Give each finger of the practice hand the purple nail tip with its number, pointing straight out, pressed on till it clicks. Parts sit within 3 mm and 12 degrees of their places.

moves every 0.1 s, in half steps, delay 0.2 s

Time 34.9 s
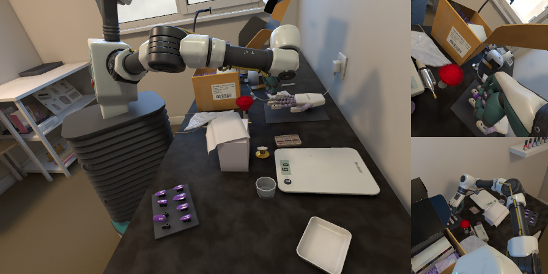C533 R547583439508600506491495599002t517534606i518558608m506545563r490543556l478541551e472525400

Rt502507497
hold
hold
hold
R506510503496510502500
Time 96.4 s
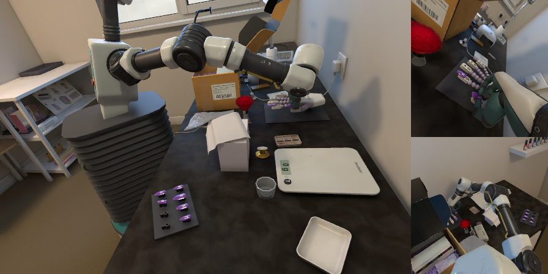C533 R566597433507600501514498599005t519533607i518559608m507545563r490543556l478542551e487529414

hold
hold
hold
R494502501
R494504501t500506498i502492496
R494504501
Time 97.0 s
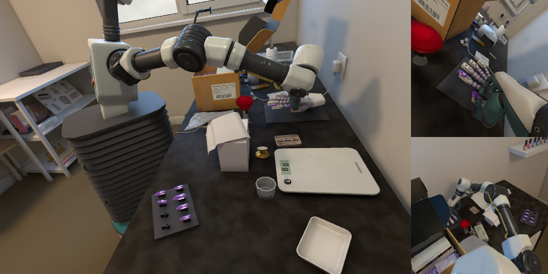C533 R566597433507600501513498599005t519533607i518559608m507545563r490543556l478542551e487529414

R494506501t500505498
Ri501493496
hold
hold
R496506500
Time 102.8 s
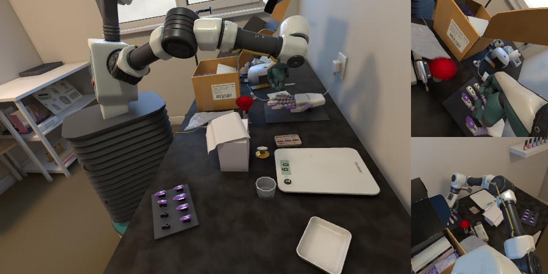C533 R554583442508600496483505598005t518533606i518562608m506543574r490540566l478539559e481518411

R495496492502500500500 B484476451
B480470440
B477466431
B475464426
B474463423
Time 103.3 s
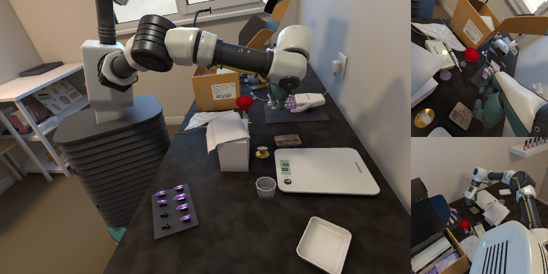C533 R540583395508600495501505600005t518533606i518562608m506543574r490540566l478539559e463519378

B474463423
B475465426
B477468432
B481472442
R499496508 B485477453
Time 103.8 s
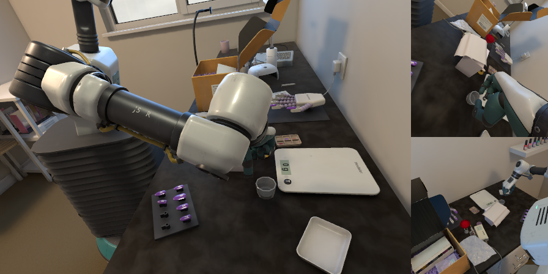C533 R510583339506600494525505597005t518533606i518562608m506543574r490540566l478539559e434518344

B489484466
B494491482
hold
hold
hold
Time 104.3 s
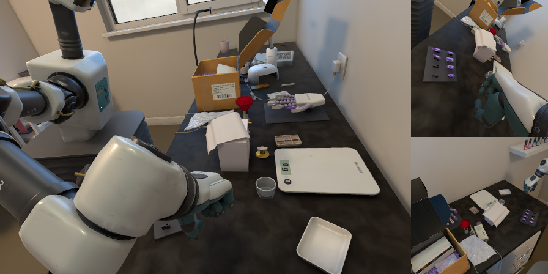C533 R488583313505600493537505593005t518533606i518562608m506543574r490540566l478539559e410518325

hold
hold
hold
hold
hold
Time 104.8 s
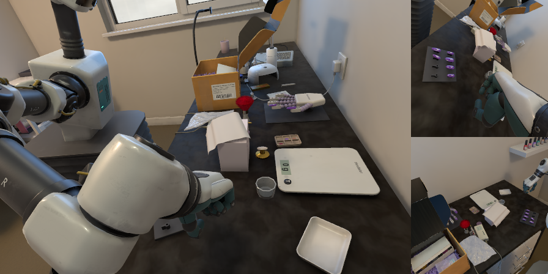C533 R489583314505600493537505593005t518533606i518562608m506543574r490540566l478539559e410519325

R490496505500498500500
R485498506500496500500
R479498508502494500500
R475500513502492500500
R476502517502490500500
R478502519502490498500
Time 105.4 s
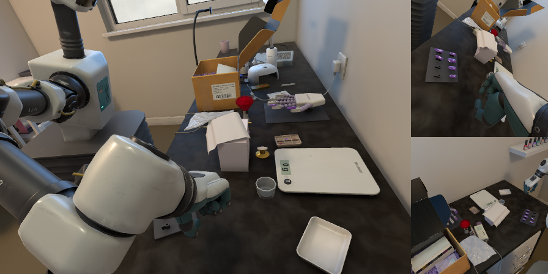C533 R487583314505600493535505594005t518533606i518562608m506543574r490540566l478539559e408519324

R480504518502490500500
R480504520502488500500
R482506522500486500500
R483506524500486500500
R485506524500486500500
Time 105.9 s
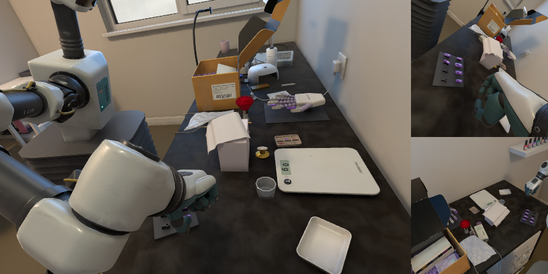C533 R482585318506600495526503596005t518533606i518562608m506543574r490540566l478539559e404520323

R485506526500486502500
R487508526500484502500
R487510528500484502500
R487510528502482500500
R487512530502482502500
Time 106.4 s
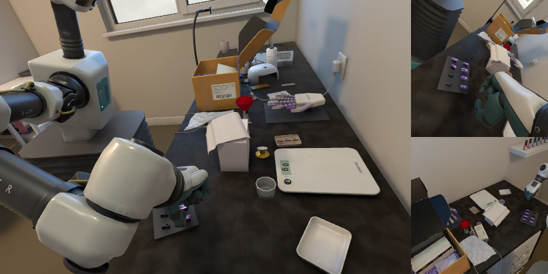C533 R478588324506600496512503599005t518533606i518562608m506543574r490540566l478539559e403521322

R489512529502482502500
R489514531500482502500
R487514532502480502500
R487516532502480504500
R488518534502480504500
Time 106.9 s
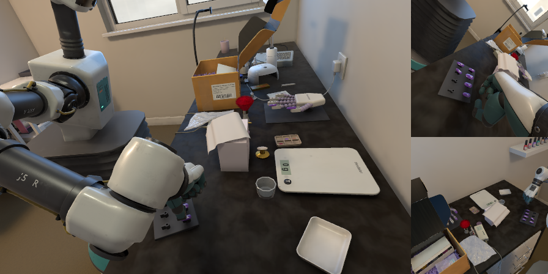C533 R476591331505600499498502600005t518533606i518562608m506543574r490540566l478539559e405520323

R490520535502480504500
R488520536504480504500
R490518533504482504500
R491514527504486504500
R492510519502490504500
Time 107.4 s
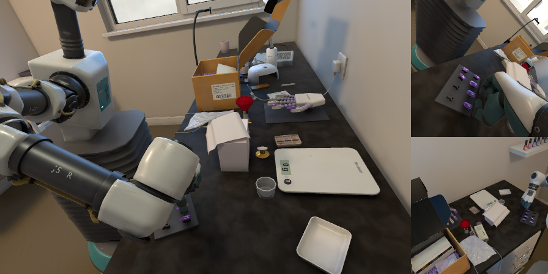C533 R473597339502600502480499598005t518533606i518562608m506543574r490540566l478539559e410518325

R495502511
hold
R498496502
hold
hold
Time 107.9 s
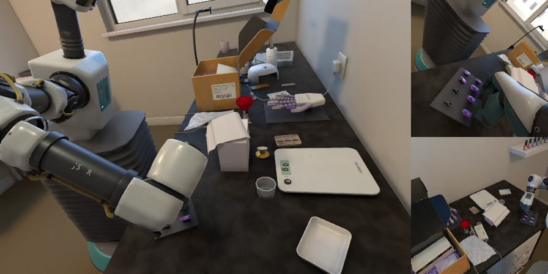C533 R472600343500600504473496596005t518533606i518562608m506543574r490540566l478539559e413518327

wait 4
R498496500
hold
hold
hold
R498510502
R498522502
R496526502
R496524502502500498500
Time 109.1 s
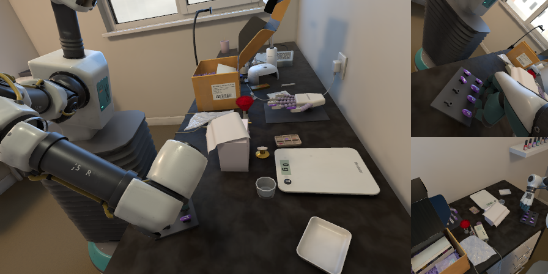C533 R472602343500600504473496596005t518533606i518562608m506543574r490540566l478539559e414519327

R496516502
R496510502
R498502502
hold
hold
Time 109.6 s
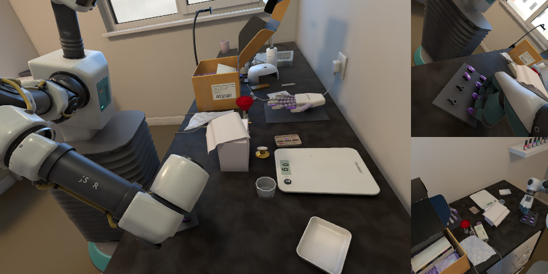C533 R472607343500600505473495596005t518533606i518562608m506543574r490540566l478539559e415521326

Rt500499500
hold
hold
R498498502496500500500t500499501
R498498502492500499500t499499501i500499499
hold
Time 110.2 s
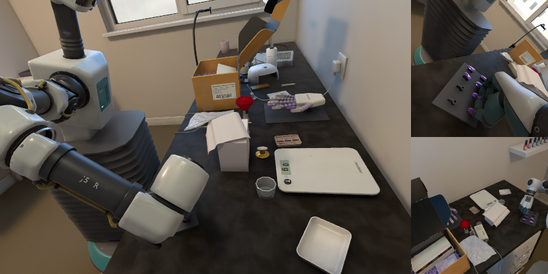C533 R472607343500600505473496596005t518533606i518562608m506543574r490540566l478539559e415521327

hold
hold
Rt501500500
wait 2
R496498502500500500500t500505500i500496501
R496498500
Ri501495500
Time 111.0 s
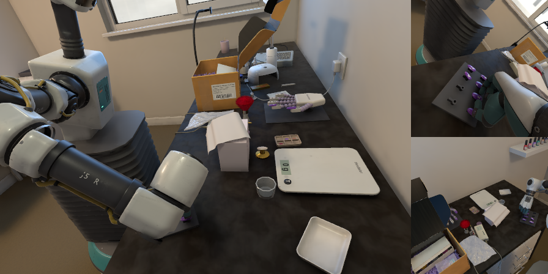C533 R472607343501600502473499596005t518533607i518561608m506543574r490540566l478539559e415520327

R498498502500500500500t500499499i500499499
Rt500502498i501496497m500500498r500500498l501500499
Ri501496497m500500497r500500497l501500497
Rt501504498i501496498m500500497
Rm500500497r500500497
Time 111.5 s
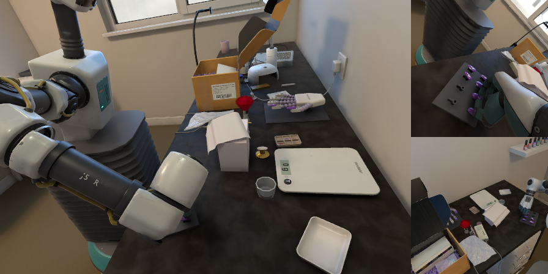C533 R472607343501600502473498596003t517533607i518559608m507543573r490540565l479539559e415520327

Rm500500497r500500497l500500498
Rt500507497i500494498m500500497l500500498
Rt500508496i501493497m500500497r500500497l501501498
R496496502m500500497l501501498
R498494502m500500497r500501497l500501498
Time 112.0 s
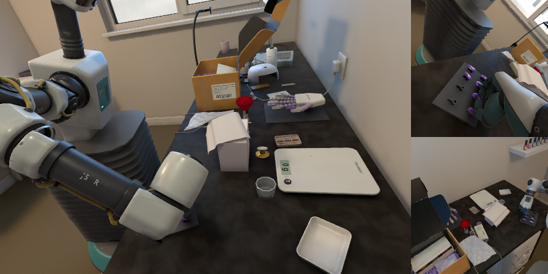C533 R472607343501600502473498596003t518533607i518559608m507543568r490540560l479540555e415520327

Rm500500497l500500498
hold
Rm500501498r500501498l500501498
hold
hold
R496490500m500501499r499501499
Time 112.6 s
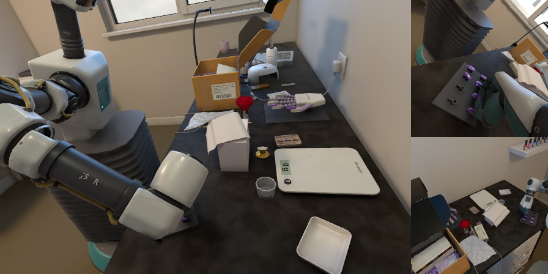C533 R472606343501600502473498596003t518533607i518559608m507544564r490542556l478542551e415520326

R496484500
R498476502
R498470502
R498466502
R500462500500502500500
R509462489496514498500
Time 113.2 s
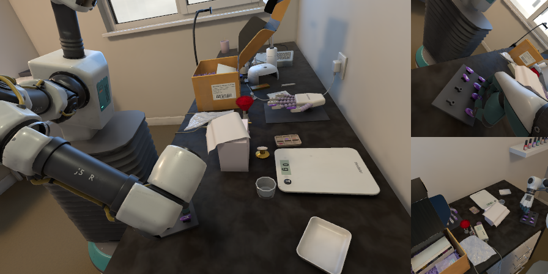C533 R472603343501600502473498596004t518533607i518559608m507545563r490542556l478542551e413519326

R521460474494530497500
R534454458491546495500
R543444449491556495500
R546440445493562495500
R548440442496564496500
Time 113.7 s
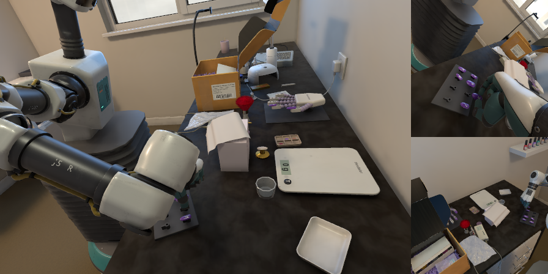C533 R476594337503600498491502600004t518533607i518559608m507545563r490542556l478542551e409517325

R550448444498560498500
R553456452500552500500
R547478471498534502500
R537494490498516504500
R520500500
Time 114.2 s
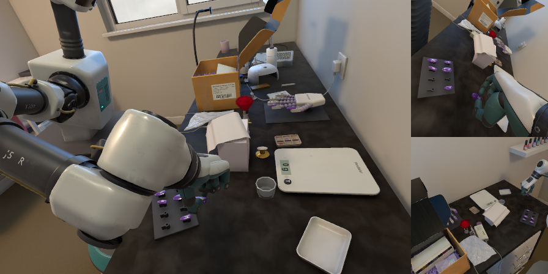C533 R491580322502600494545505589004t518533607i518559608m507545563r490542556l478542551e410515327

hold
R496496502
hold
hold
hold
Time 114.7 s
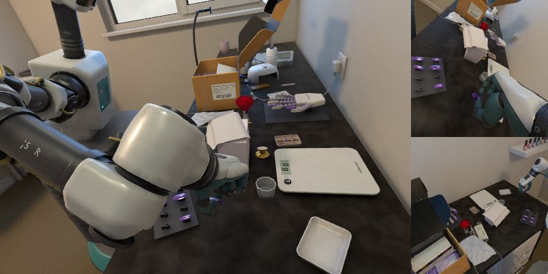C533 R495581321499600493548506587004t518533607i518559608m507545563r490542556l478542551e414515328

hold
B502504507
B506511520
B511520536
B515527550
B518534561
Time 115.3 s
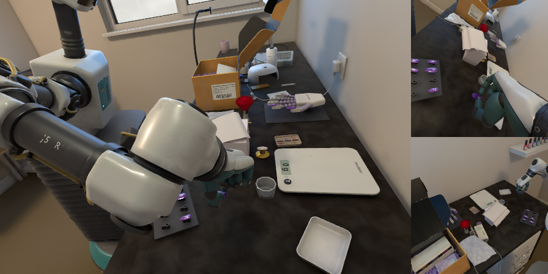C533 R500581328500600494545506589004t518533607i518559608m507545563r490542556l478542551e417515331

B521539570
B522542576
B522543578
B521542576
B520540572
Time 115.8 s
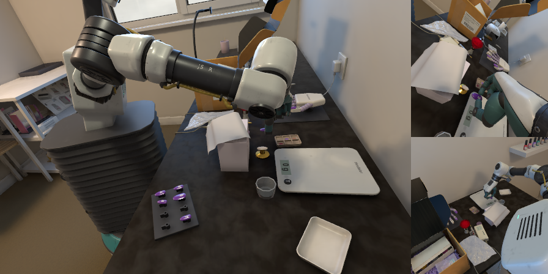C533 R534581383501600493523507597004t518533607i518559608m507545563r490542556l478542551e450514363

B518535565
B516530555
B512523542
B508514526
B503506511
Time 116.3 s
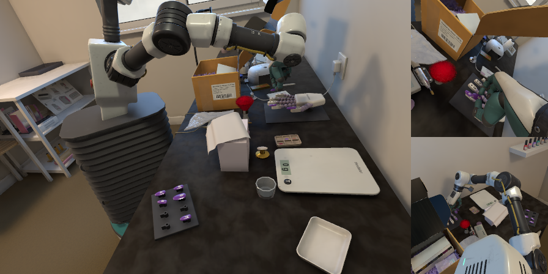C533 R553581441503600493500507600004t518533607i518559608m507545563r490542556l478542551e477515405

hold
hold
hold
hold
hold
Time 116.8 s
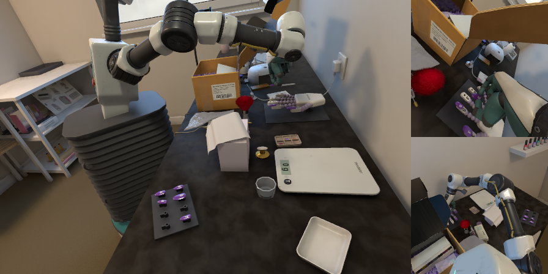C533 R554581449503600494497506600004t518533607i518559608m507545563r490542556l478542551e481515414

hold
hold
R490514505506510503500
R483534510511520505500
R479550508507528505500
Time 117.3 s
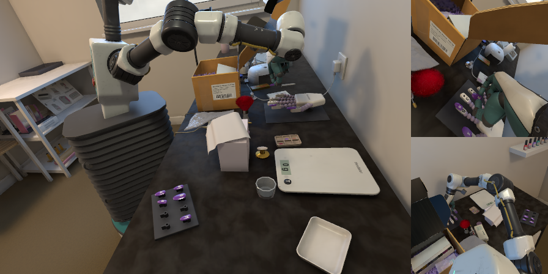C533 R554581450503600494497506600004t518533607i518559608m507545563r490542556l478542551e481515414

R481548506498532502500
R485536506494528501500
R489520505494520499500
R492506505496510498500
hold
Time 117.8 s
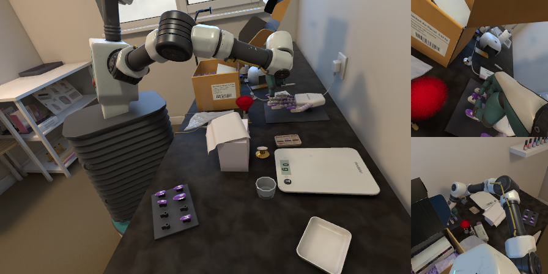C533 R551592451499600495520505598004t518533607i518559608m507545563r490542556l478542551e478519407

hold
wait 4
R496504500502500500500
R496512500
R496514500504502498500
R496510500
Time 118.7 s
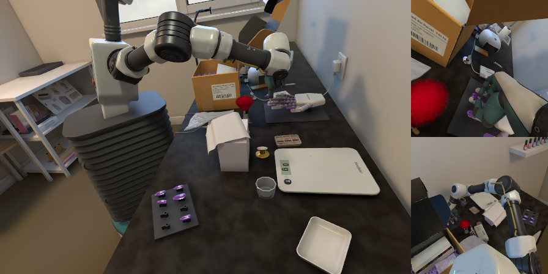C533 R550593452499600495523505597004t518533607i518559608m507545563r490542556l478542551e477520406

R496506500
R496502500
hold
hold
hold
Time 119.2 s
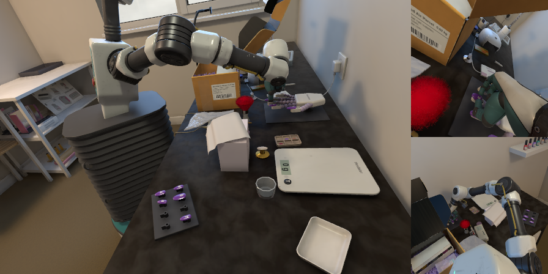C533 R550597452500600496524503597004t518533607i518559608m507545563r490542556l478542551e477522405

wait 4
R496496500502500500500t502509496i501492496r500501500
R496498500
R496502500502500500500
R496504500
hold
hold
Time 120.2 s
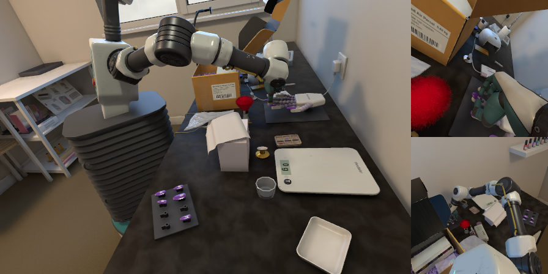C533 R550597452500600498524502597004t519533607i518559608m507545563r490543556l478542551e477522405

R496500500
hold
hold
R496502500500498500500t500507496i501493496
R496504500498496500500
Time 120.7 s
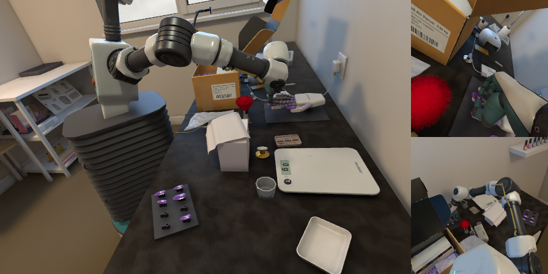C533 R550598452500600498524502597004t519533607i518559608m507545563r490543556l478542551e477522405

R494504501498494500500t500506497i501494497
R494504501498494500500
Ri501495498
R496504500498498500500
Ri500498500
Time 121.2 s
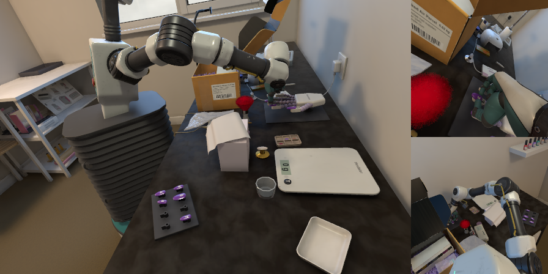C533 R550598452500600497521503598004t519533607i518558607m507545563r490543556l478542551e478522406

Ri500498501
hold
R498500500500500502500
R498502500
R500506500500500504500
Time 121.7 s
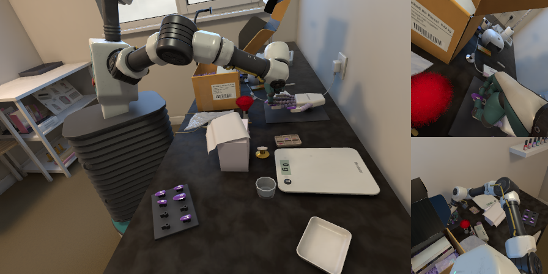C533 R550598452500600496520504598003t518533607i519557606m507545563r490543556l478542551e478522406

R500506500500500504500
R500506502500500504500
hold
hold
hold
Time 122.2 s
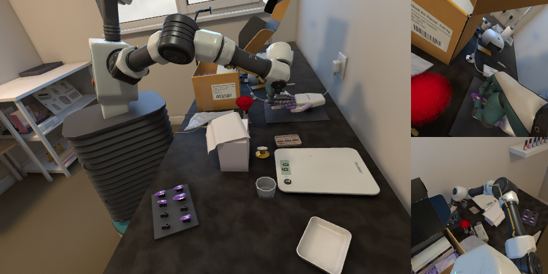C533 R550599452497600497520503598003t519533607i519556606m507545563r490543556l478542551e480522408

Rt499505498i500498500
Rt499505498i500498500
R496500500
R496498500
R496496500
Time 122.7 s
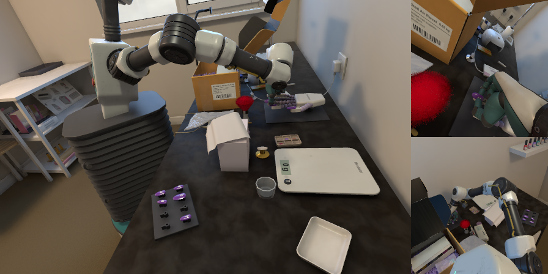C533 R550599452497600497520503598001t519534606i519555606m507545563r490543556l478542551e480522408

R496494500
R496492502
R496488502
R496484502t500506498i500497499
R496484500
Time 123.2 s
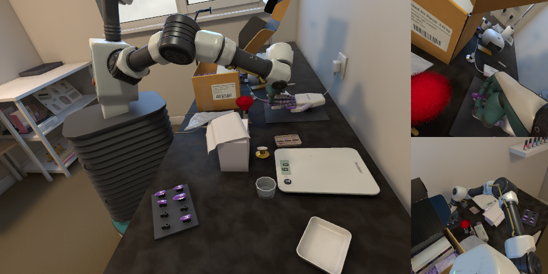C533 R550599452497600497520504598001t518535606i519555607m507545563r490543556l478542551e479522408

hold
Rt500503498i500497499m500500501
Rt500502499i500498500m500499502r500499502l501499502
Rm500499503r500499503l501499503
Ri500498499m500499503r500499503
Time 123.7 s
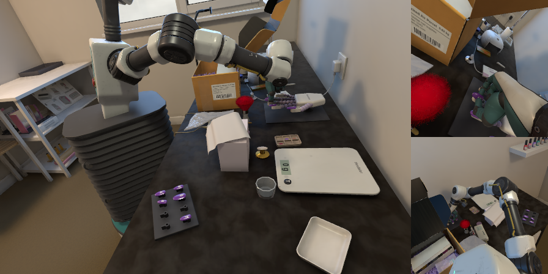C533 R550597452497600497520504598000t518536607i519555607m507545563r490543556l478542551e479521407

Rm500500503
hold
hold
R495486492500498500500
R492476481500496500500
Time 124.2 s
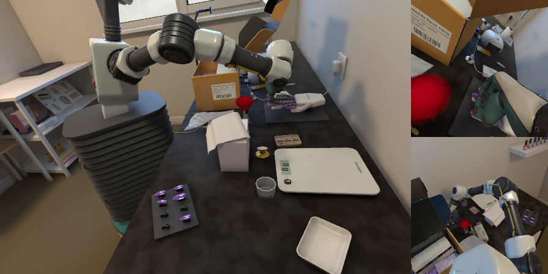C533 R550597452497600497520504598000t518535607i519555607m507544567r490542559l479541554e479521407

R488470461500488498500
R486472447500476496500
R490480447499472494500
R493488454499472494500t501503499r500500501l500500501
R494494460499472494500t501502499
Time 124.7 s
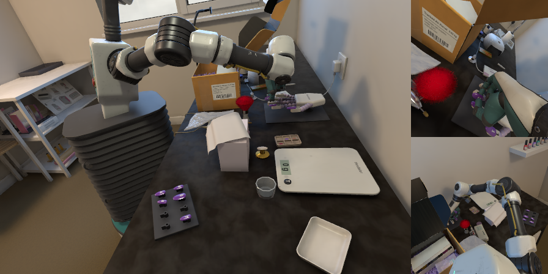C533 R549593445498600497511503599000t518535607i519555607m507544567r490542559l479541554e477522404

R492496463500472496500
R492500463500474496500
R494504462500474496500
R494508462499474494500
R496510462497472494500
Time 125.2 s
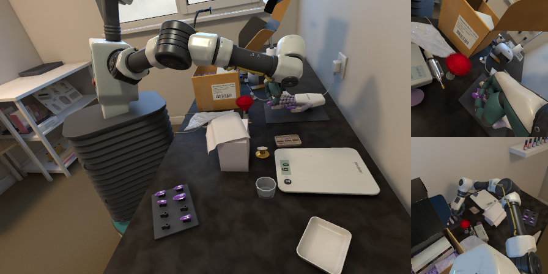C533 R548592433504600498485503599000t519535607i519555607m507544567r490542560l478541555e478525404

R497520456497472494500
R497532454500472496500
R499542458500480496500
R501544470500490498500
R500542482
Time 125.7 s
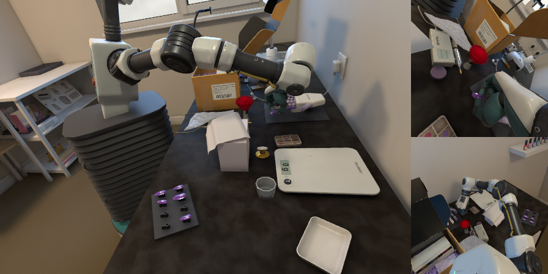C533 R549599422509600499462504592000t519535607i519555607m507544567r490542560l478541555e482529408

R499540490
R500530498
R500520500
hold
hold
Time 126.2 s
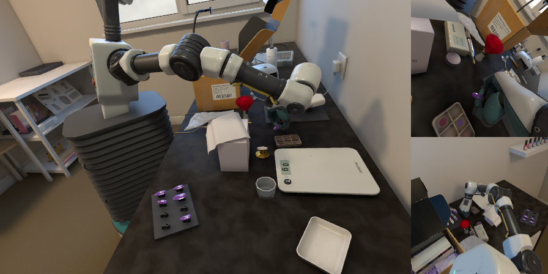C533 R550609418510600499460505592000t519535607i519555607m507544567r490542560l478541555e485534410

hold
R494496503
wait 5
R494494503
hold
hold
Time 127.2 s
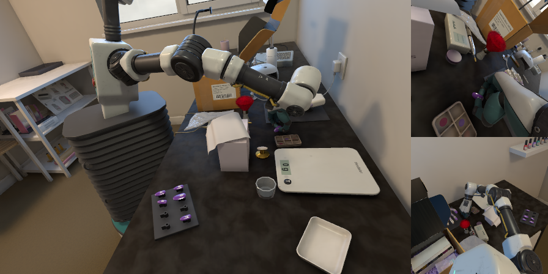C533 R550610419510600499460505592000t519535607i519555607m507544567r490542560l478541555e485535410

hold
R496500500
R496502500
R496502500
hold
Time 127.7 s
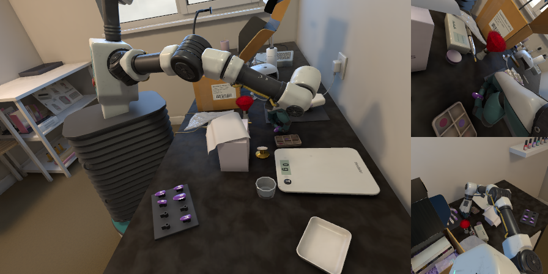C533 R550610419510600499460505592000t519535607i519555607m507544567r490542560l478541555e485535410

R494498503
hold
hold
hold
Rt500501499i500499499
